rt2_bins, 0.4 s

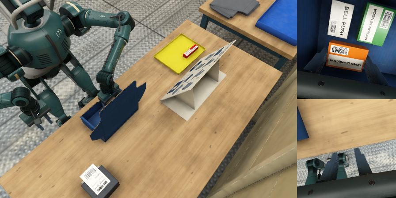R 373 -272 921, 15 0 -99, 0 -100 0, 35. L 470 41 823, 8 0 -100, 0 -100 0, 74. Base. Camera 997 -320 1873, -32 41 -85, 76 65 3

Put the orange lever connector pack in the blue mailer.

0 128 128 128 128 128 128 175 128 128 116 127 127 128 60 128 128 128
